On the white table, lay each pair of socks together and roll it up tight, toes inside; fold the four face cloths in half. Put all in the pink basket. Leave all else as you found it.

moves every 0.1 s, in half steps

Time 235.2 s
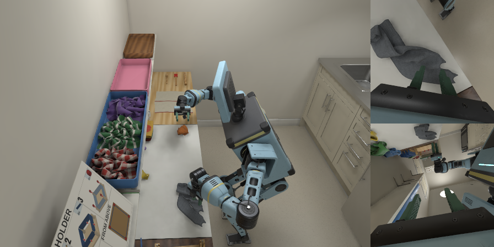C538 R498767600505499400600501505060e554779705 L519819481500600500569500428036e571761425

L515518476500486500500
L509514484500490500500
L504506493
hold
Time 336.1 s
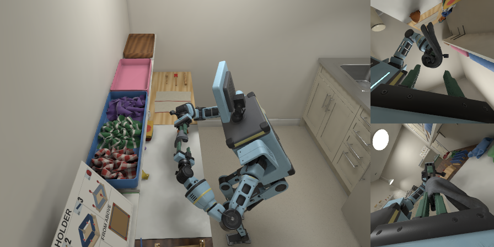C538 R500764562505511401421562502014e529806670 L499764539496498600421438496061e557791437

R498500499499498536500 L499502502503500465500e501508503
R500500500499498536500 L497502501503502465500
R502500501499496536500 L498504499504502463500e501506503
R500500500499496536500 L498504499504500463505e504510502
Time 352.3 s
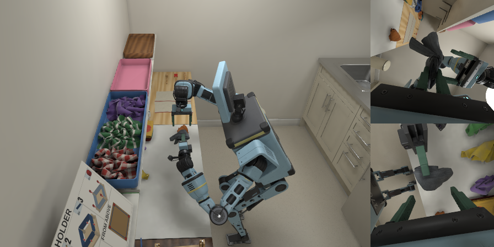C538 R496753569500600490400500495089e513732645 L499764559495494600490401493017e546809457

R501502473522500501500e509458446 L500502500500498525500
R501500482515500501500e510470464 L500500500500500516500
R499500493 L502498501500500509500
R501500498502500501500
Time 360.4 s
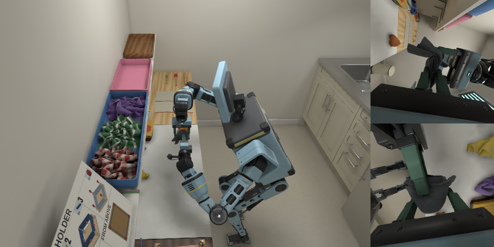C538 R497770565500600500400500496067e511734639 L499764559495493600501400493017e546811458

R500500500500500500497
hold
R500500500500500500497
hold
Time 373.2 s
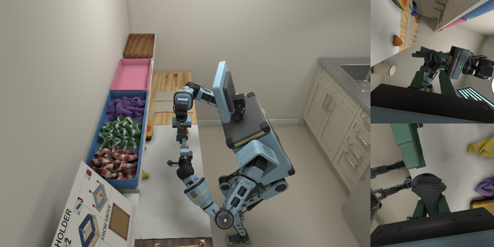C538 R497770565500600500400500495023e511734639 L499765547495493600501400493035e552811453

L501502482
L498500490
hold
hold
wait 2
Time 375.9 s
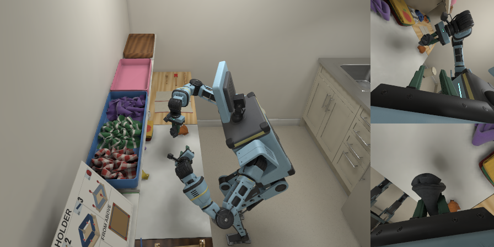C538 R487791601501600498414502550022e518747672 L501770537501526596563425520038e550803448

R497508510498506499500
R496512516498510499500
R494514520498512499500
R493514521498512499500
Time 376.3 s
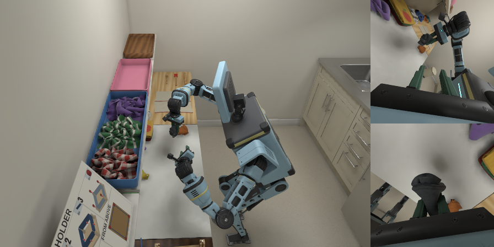C538 R485794604502600497418503557022e519749674 L501770537501526596563425520038e550803448

R492514519496512498500
R492516519496514498500
R493516521499514497500
R494516520499512497500
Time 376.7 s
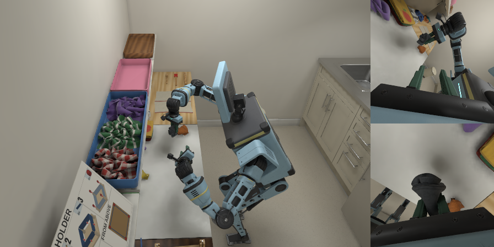C538 R484797608503600495423505564022e521751678 L501770537501526596563425520038e550803448

R494514520498512499500
R493514521498512499500
R493514521498512499500
R491516520496514498500
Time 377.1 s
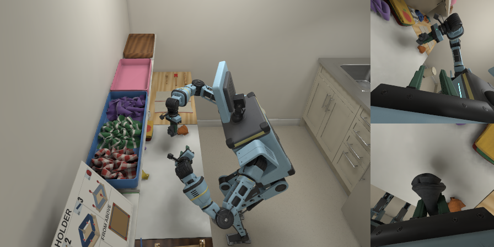C538 R482800613503600493430507571022e523753681 L501770537501526596563425520038e550803448

R492516519496514498500
R492516519498512499500
R494514520498512499500
R494514520498514499500
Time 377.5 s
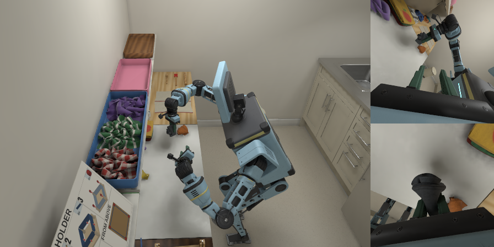C538 R481804617503599491437509577022e525755684 L501770537501526596563425520038e550803448

R493516521498514499500
R491516520498512499500
R492514519496512498500e511500513
R494514520496512498500
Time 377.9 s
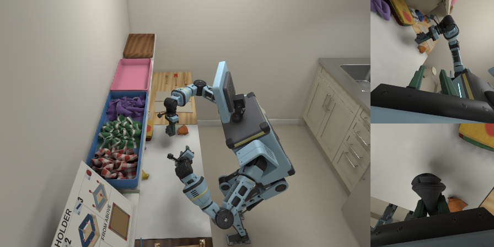C538 R479807621504599488445512583022e527757687 L501771537501526596563425520038e550804448

R493514521498514499500
R493516521499514497500
R492516519499512497500
R492516519498512499500
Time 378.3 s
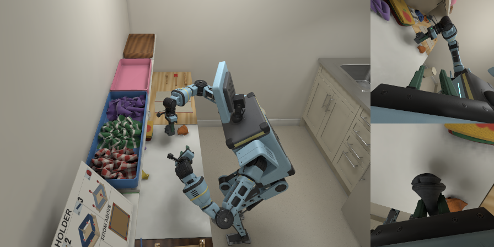C538 R477810626504599487453513587022e529758689 L501770537501526596563425520038e550804448

R492514519498512499500
R496508512498508499500
R500502504
hold
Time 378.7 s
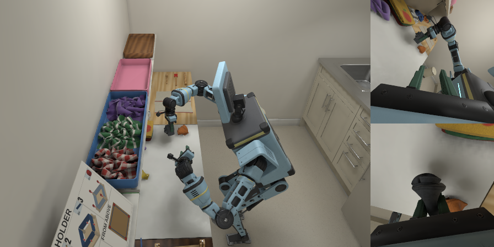C538 R477812628504599486457515589022e530759690 L501770537501526596563425520038e550804448

R500500500
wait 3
R498506508498506499500
R493512517498510499500
R493516521498512499500
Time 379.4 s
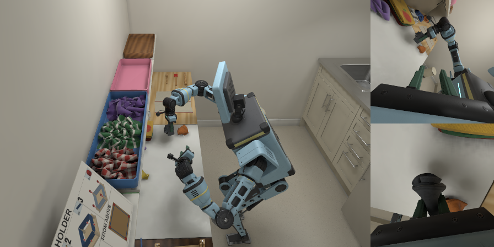C538 R476813630503599485461515591022e531760691 L501770537501526596563425520038e550804448

R492516519498512499500
R491516520498514499500
R493516521496514498500
R493514521496512498500
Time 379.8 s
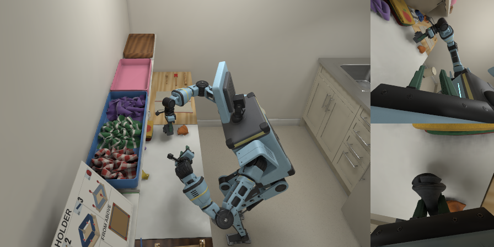C538 R474817634503598483470518594022e533762693 L501770537501526596563425520038e550804448

R492514519498512499500
R492514519498514499500
R493516521498514499500
R493516521498512499500
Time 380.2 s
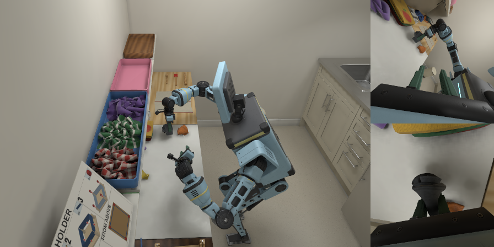C538 R473820638502598481479519596022e535763694 L501770537501526596563425520038e550804448

R492516519498512499500
R492514519496514498500
R493514521497514496500
R493514521498512499500
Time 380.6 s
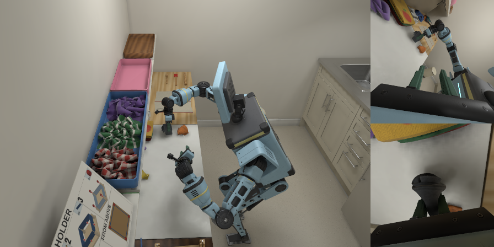C538 R471823642502598479489522597022e536765695 L501770537501526596563425520038e550804448

R493516521498512499500
R494516520496508498500e505500503
R497514519494504499500
R497512519493502501500
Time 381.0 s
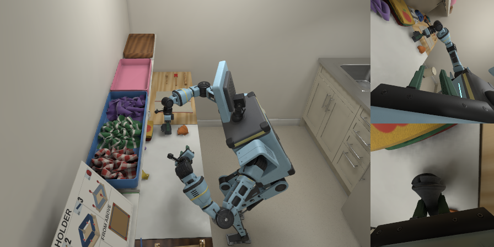C538 R470826646501597476495524597022e538765696 L501770537501526596563425520038e550803448

R498514521493502501500
R499512522493500501500
R499510522493500501500
R499508522493500501500
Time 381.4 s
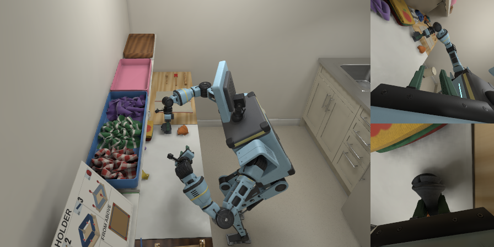C538 R469829652501595470495530595022e540767698 L501770537501526596563425520038e550803448

R499508522491500500500
R499506518
R501504512
R500502504498500499500
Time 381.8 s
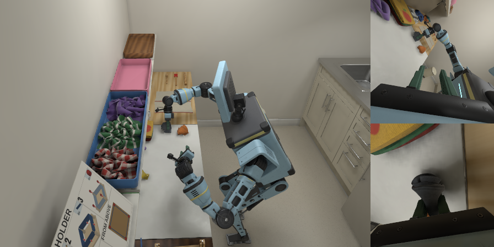C538 R469831655501594466495534594022e542768699 L501770537501526596563425520038e550803448

R499500502
hold
hold
R500500500500500500505
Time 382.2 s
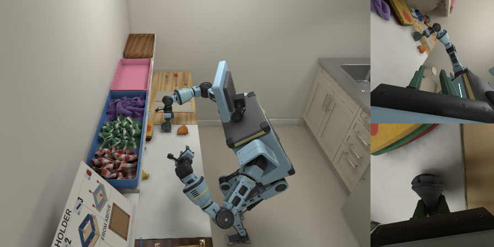C538 R469831656502594466495534594022e541768699 L501770537501526596563425520038e550803448

R500498500
hold
R500500500500500500497
R500500500
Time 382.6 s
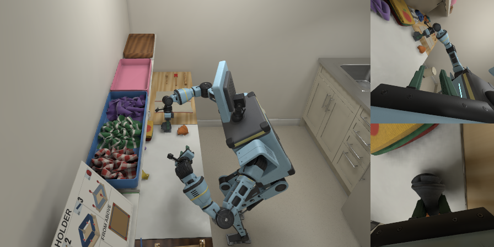C538 R469830656502594466495534594025e541768699 L501770537501526596563425520038e550803448

hold
R500498500500502500509
hold
R500498500500500500514
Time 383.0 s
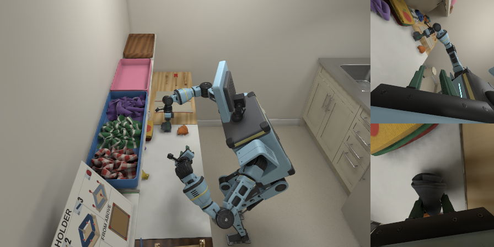C538 R469830656501594466496534594040e542768699 L501770537501526596563425520038e550803448

R500496500
R500496500500500500508
R500496500
R500496500500500500507
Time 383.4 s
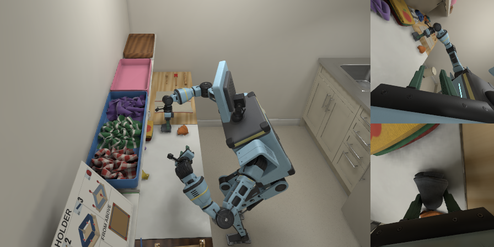C538 R469829656502594466496534594055e542768699 L501770537501526596563425520038e550803448

R500496500
R500496500500500500508
R500496500
R500496500500500500508
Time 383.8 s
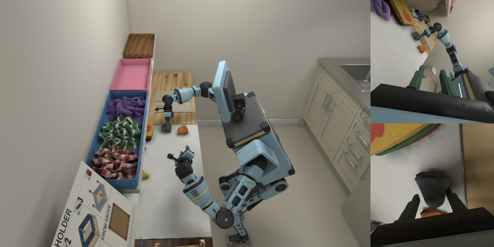C538 R469828656501594466496534594071e542768699 L501770537501526596563425520038e550803448

R500496500
R500496500500500500503
R500496500
hold
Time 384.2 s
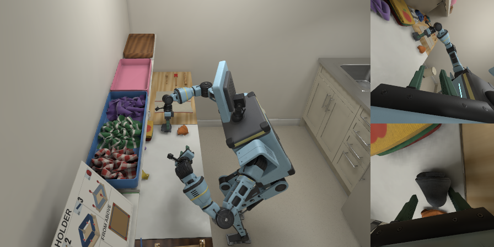C538 R469828656501594466496534594075e542768699 L501770537501526596563425520038e550803448

hold
hold
hold
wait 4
R501500503500500500509 L500504496494502506522
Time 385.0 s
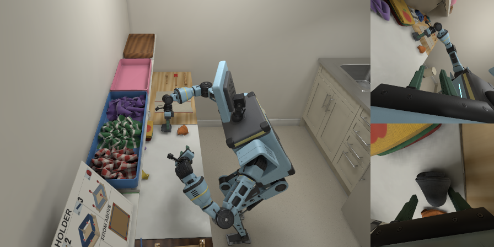C538 R469828656501594466496534594075e542768699 L501771537501527596563425520040e550803448

R500498504500500500520 L500506491489504512500
R500494509502500501500 L500508487486506517500
R500488509 L502512483482508520500
R500482509504500500500 L502512483479510523500
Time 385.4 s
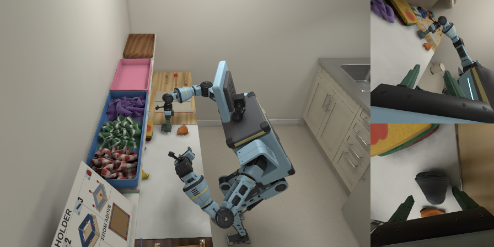C538 R469826657501594467496533594095e542767700 L501773534502538592574437525060e549800447

R500480509507500499500 L501512482479510523500
R500478509509498500500 L499512481479508523500
R500476509509498500500 L500512479479508523500
R500474509507500499500 L501512480479510523500
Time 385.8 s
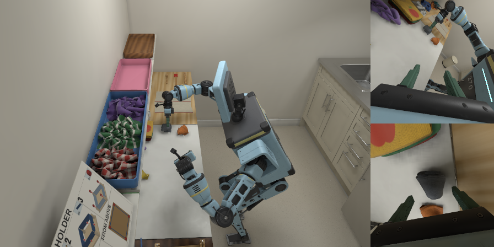C538 R469821659501596473495527596095e542765700 L501775529500553585585455528060e548796445

R500474509507500499500 L501512482479510523500
R501476507509500500500e502482501 L501512482481508524500
R503478506508500502497 L499512481481508524500
R509480505507500499500 L500512479479510523500
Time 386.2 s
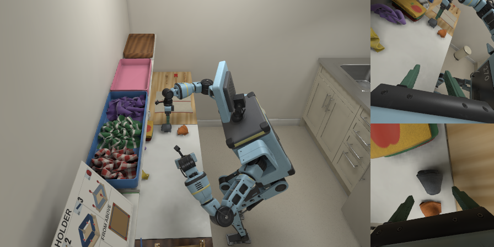C538 R469816661500598478495522597095e542762700 L501778526496563577592473528060e547793444

R512484504507500499496 L499510481479510523500
R516488500509500500500 L499510481479508523500
R522490498509500500500 L500510479480508521500
R524492497509500500497 L502510476482508517500
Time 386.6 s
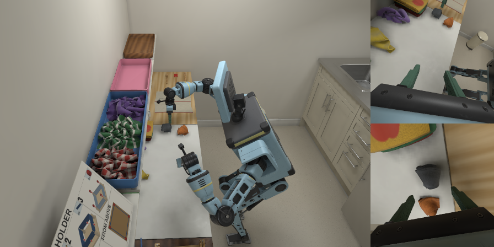C538 R473813661500599485495515599088e544761701 L501780521488575565597495523060e547790442

R526492498511500501500 L503512474484506512500
R527494496510500498497 L505512473487506507500
R527494496510500498500 L506512472488504501500
R524494497509500500497 L507512470490502497500
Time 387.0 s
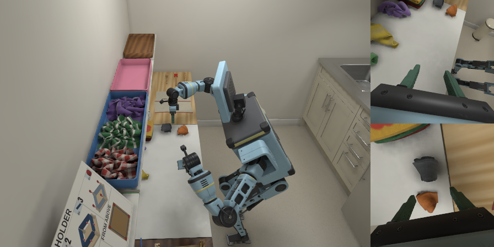C538 R479811660500600493495507600082e547760703 L502782515488580558598500520060e550788440

R524492497509500500500 L508512468490504497500
R526494498509498500497 L510510469489504499500
R526496498509498500500 L508510468489504499500
R525500500507500499497 L508512468489504499500
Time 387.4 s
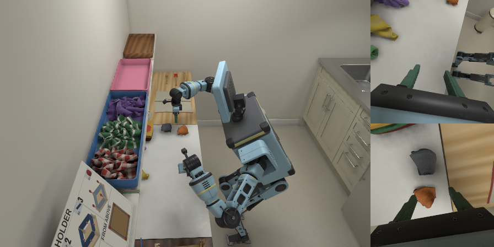C538 R485810660499600499495501600076e549760704 L504785508490585553599501517060e553786437

R525504500 L508512468490502497500
R524506502501500498497 L507510470492502498500
R525508504 L508510468491504500500
R525510504500500500497 L508512468489504499500
